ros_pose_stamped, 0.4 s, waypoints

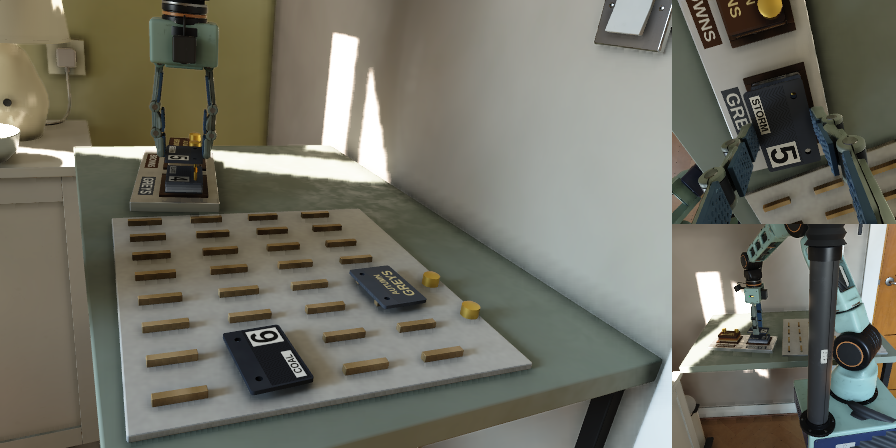R 442 262 88, 0 0 -100, 96 -29 0, 55. Base. Camera 195 -588 319, 50 78 -37, 86 -50 11
pose: {position: {x: 0.4422, y: 0.2619, z: 0.0880}, orientation: {x: 0.803, y: 0.597, z: 0.000, w: 0.000}}
gripper: {position: 0.0548}
base: {forward: 0.0000, left: 0.0000, turn_left: 0.000}

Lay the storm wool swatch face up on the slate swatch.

pose: {position: {x: 0.4417, y: 0.2610, z: 0.0850}, orientation: {x: 0.803, y: 0.595, z: 0.000, w: 0.000}}
gripper: {position: 0.0490}
base: {forward: -0.0003, left: -0.0001, turn_left: 0.000}
